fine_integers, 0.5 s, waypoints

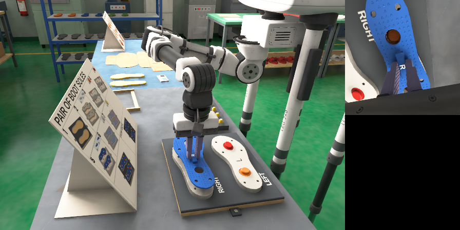R 530 329 73, 1 0 -100, 100 0 1, 13. Base. Camera 698 886 510, -17 -86 -48, -98 18 2
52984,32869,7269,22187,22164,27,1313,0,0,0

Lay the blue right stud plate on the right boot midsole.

53100,32777,5652,22168,22181,41,9,-58,-14,11
